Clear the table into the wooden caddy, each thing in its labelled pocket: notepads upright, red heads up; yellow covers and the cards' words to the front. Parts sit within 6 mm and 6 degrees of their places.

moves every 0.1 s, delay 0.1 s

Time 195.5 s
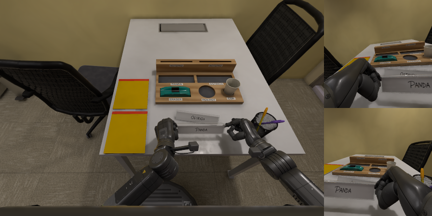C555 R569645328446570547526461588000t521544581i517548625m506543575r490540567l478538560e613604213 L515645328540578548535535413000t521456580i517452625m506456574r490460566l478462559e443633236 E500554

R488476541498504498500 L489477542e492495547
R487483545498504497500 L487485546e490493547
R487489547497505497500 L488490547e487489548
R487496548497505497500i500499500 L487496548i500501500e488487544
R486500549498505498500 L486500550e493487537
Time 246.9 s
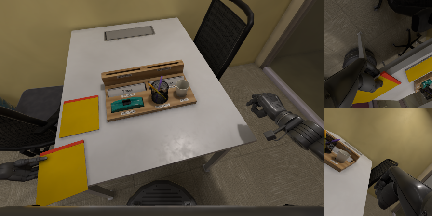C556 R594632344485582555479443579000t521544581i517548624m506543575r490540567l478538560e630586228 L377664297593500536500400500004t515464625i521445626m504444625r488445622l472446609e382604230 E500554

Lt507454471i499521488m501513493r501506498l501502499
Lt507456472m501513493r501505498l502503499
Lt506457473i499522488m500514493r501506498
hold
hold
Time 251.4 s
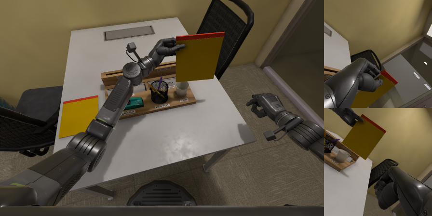C556 R594632344485582555479443579000t521544581i517548624m506543575r490540567l478538560e629586227 L522588385599485503504506400000t516460624i522445625m501447625r488449621l474450608e446613289 E500554

L514503510505500500500e518487511
L506502505e508493506
L501500501501500500500
Lt502460475i500525487
hold
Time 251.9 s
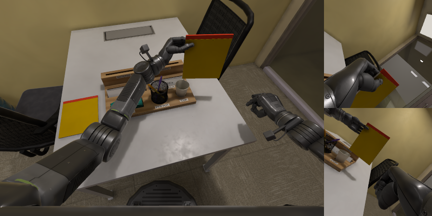C556 R594632344485582555479443579000t521544581i517548624m506543575r490540567l478538560e628586227 L530591390599485501503515401000t516459624i519444626m504447625r488449621l473449608e455608294 E500554

hold
hold
L498498498
hold
hold
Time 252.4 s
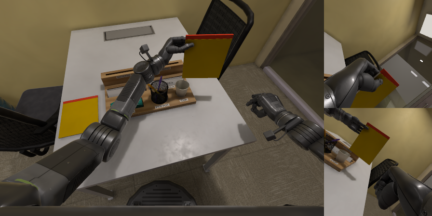C556 R594632344485582555479443579000t521544581i517548624m506543575r490540567l478538560e628586227 L530590390599485501503515401000t516459624i520444626m504447625r488449621l473449608e454608294 E500554

hold
Lt501460476m502515491 B503500504
B512502516
Lm503516491 B526505534
R498500504500500500500 L497502504i499526487m504516490r500501500 B538508551
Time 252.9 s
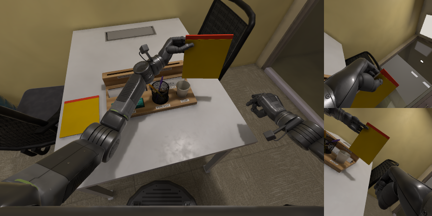C555 R593632345485582556479442579000t521544581i517548624m506543575r490540567l478538560e628586229 L530590390599485501503516401000t516459624i520444626m501447625r488449621l473449608e454609295 E500554

B545509560
B546510561
Lt500460476m501515491r500502499 B539508552
B529506539
R499497493 L500494492 B515503521
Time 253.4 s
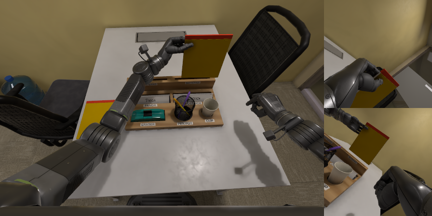C556 R593633343485582555479443579000t521544581i517548624m506543575r490540567l478538560e628586224 L529591389599485501503515401000t516459624i521444626m504447625r487448621l473449608e454608291 E500554

hold
Lm502516490
hold
hold
Lt499460476m500515491
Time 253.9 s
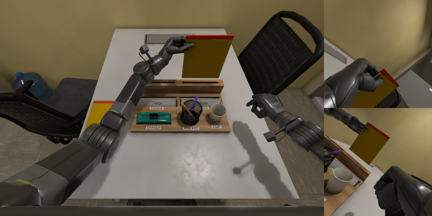C555 R594632344485582556479442579000t521544581i517548624m506543575r490540567l478538560e628587227 L530590389599486501503516401000t516459624i521444626m505447625r487448621l473449608e454609294 E500554

hold
hold
hold
L501502497500499498500
L503507496500498497500e508504494
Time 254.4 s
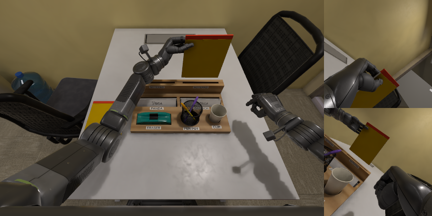C556 R594632344485582556479442579000t521544581i517548624m506543575r490540567l478538560e628587227 L530590389599485501503515401000t516459624i521444626m505446625r487448621l473449608e454609293 E500554

L505513495500498496500e509505493
L504514496501498496500e509504494
L502512497e507502497
L500510498e503500499
L499508499e501499500
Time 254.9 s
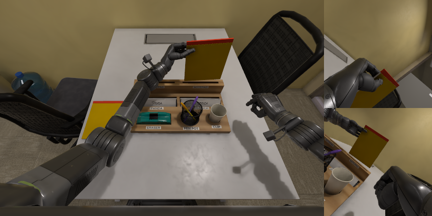C556 R593632344485582556479442579000t521544581i517548624m506543575r490540567l478538560e628587227 L532596388598480504507516401000t516459624i521444626m505446625r487448621l473449608e457610291 E500554

L498508500500500500500e499499501
L499505500500500502500
L500504500500500503500
L501502499500500504500
L503501499500500503500e494498503
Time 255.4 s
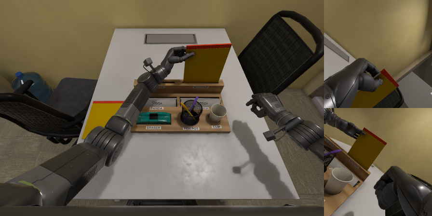C556 R593632344485582556479442579000t521544581i517548624m506543575r490540567l478538560e628587227 L532600388598483504507516401000t516459624i521444626m505446625r487448621l473449608e457610291 E500554

Le496498503
hold
L499499499500500500500
hold
L499499499
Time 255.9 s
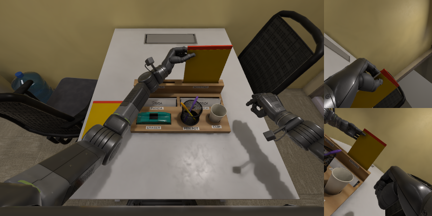C556 R594632344485582556479442579000t521544581i517548624m506543575r490540567l478538560e628587227 L533601388599486504506516401000t516459624i521444626m505446625r487448621l473449608e455610292 E500554

L500502499500500500500
L501507499
L501514499500500501500t498461477i498526486m500516491r501503499e504497502
L501519499e504496503
L500522500e506495504
